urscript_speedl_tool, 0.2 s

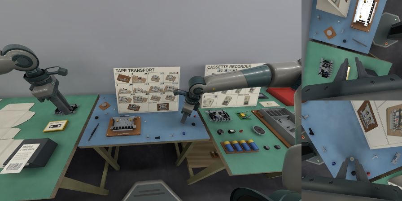R 208 528 368, 0 100 0, 51 0 86, 26. L -422 389 331, 0 100 0, 46 0 -89, 29. Base. Camera 559, 0 70 71, 100 0 0

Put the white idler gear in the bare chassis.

speedl(in_tool([0.001, -0.002, 0.002, 0.01, -0.01, 0.00]), a=5) # right
rq_move(204) # right
speedl(in_tool([0.000, 0.000, 0.000, 0.00, 0.00, 0.00]), a=5) # left
rq_move(198) # left
set_base([0.000, 0.000, 0.00])
